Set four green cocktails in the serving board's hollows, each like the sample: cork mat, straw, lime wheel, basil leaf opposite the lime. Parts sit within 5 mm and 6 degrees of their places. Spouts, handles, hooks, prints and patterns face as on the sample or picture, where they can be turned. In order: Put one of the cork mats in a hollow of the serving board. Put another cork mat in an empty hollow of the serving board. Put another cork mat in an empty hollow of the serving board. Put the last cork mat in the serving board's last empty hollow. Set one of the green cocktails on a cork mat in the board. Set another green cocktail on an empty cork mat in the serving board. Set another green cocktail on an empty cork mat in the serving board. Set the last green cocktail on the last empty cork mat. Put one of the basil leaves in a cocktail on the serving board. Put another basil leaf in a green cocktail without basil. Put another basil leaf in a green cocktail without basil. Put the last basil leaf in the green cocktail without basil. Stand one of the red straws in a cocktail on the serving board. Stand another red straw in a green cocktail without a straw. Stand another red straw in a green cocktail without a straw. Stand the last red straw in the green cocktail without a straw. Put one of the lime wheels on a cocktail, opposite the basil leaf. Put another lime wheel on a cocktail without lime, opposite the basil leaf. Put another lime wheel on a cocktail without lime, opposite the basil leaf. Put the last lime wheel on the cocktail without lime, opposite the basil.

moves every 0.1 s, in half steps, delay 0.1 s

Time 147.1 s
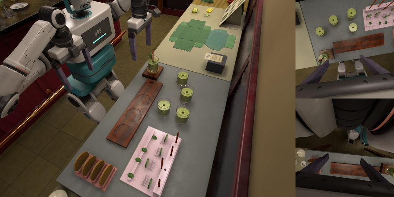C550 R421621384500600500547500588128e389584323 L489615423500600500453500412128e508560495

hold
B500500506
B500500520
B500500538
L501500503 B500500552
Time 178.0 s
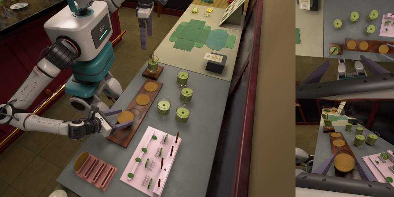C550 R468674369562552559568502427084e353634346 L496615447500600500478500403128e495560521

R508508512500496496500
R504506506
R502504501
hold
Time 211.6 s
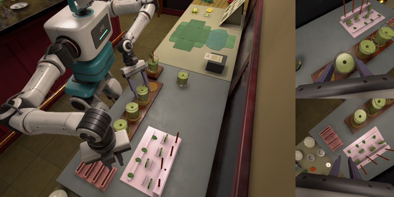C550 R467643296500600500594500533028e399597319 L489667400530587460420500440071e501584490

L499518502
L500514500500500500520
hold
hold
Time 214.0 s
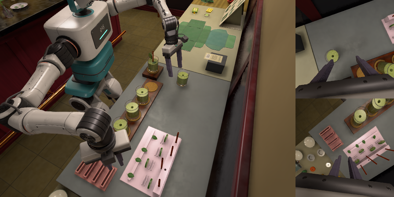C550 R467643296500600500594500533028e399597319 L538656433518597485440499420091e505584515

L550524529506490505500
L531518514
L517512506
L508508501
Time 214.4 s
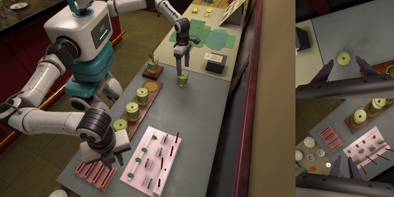C550 R467643296500600500594500533028e399597319 L550661440514599490445499416091e505588513

hold
hold
hold
hold
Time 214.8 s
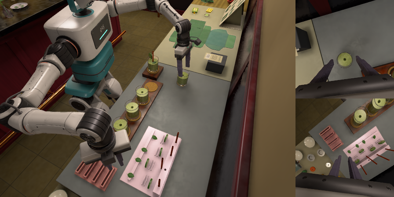C550 R467643296500600500594500533028e399597319 L551662440515598490445500416091e505589512

L500514500
L502532501
L502552501
L500560500
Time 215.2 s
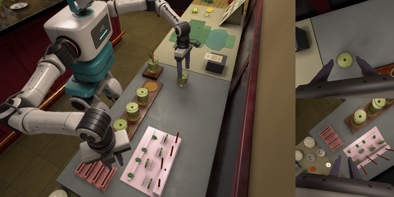C550 R467643296500600500594500533028e399597319 L551667440515598490445500416091e506590512

L498552499
L500534500e501508492
L500518500e501500492
Le501500498
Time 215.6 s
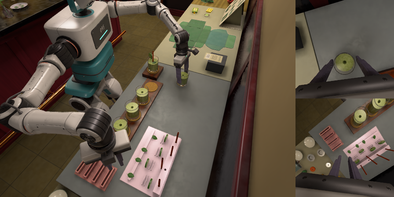C550 R467643297500600500594500533028e399597319 L551677440515598490445500416091e506595511

hold
L500500500500498500473
hold
hold
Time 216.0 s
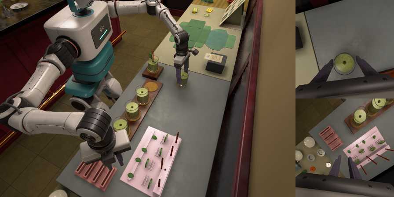C550 R467643297500600500594500533028e399597319 L551677440515598490446500416091e506595511

hold
hold
hold
L500496500
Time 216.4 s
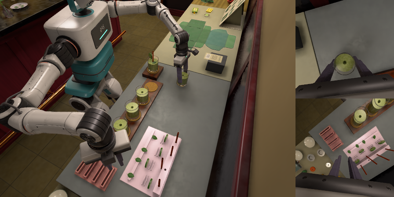C550 R467643297500600500594500533028e399597319 L551677440515598490446500416071e506595511

L500484500
L495468498500500500493
L476454494
L454448490
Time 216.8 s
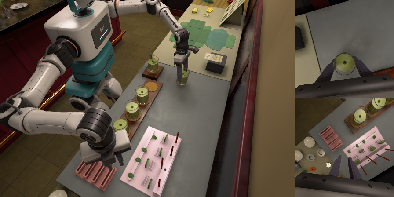C550 R467643296500600500594500533028e399597319 L550673440514598490446500416071e506594512

L430454484
L411468480
L401480477e495472502
L399486476e494472493
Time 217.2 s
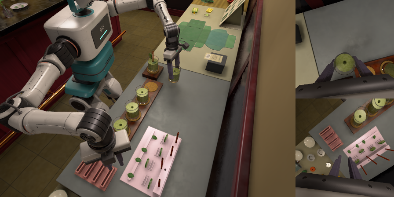C550 R467643296500600500594500533028e399597319 L533665436515598490446500416071e505587514

L396494477e496480485
L396502477e496486479
L405508477e497492472
L418512478e497496468
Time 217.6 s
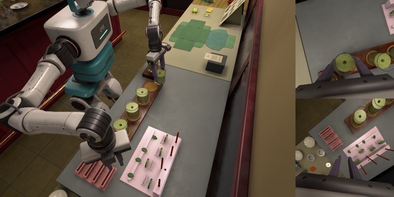C550 R467643297500600500594500533028e399597319 L511664431515598491446500416071e504582512

L444512484e497496477
L469512491
L489510495
L499506497
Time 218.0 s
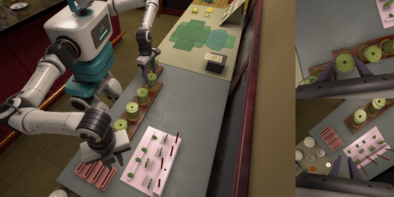C550 R467643296500600500594500533028e399597319 L501667428515598491446500416071e504582506

L503502499
hold
hold
hold
L500506500
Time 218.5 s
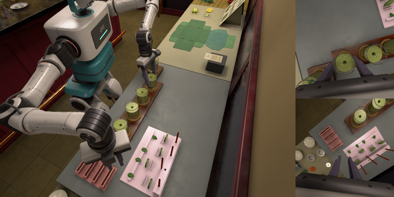C550 R467643296500600500594500533028e399597319 L501668428514598490446500416071e504583506

L500516500
L500518500
L500514500500502500520
hold
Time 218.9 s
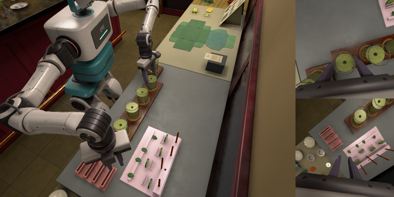C550 R467643296500600500594500533028e399597319 L501671428514598490446500416071e504584505

L500502500
hold
hold
hold
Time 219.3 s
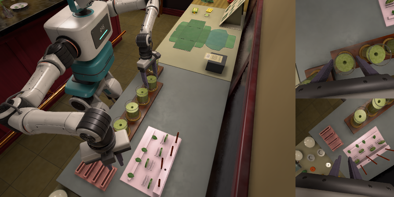C550 R467643296500600500594500533028e399597319 L501672427514598490445500416092e504585505

L499498502
L499484502
R502500501500502500500 L500464500
R504502506500508500500 L500436500
R508506510500514500500 L500414500
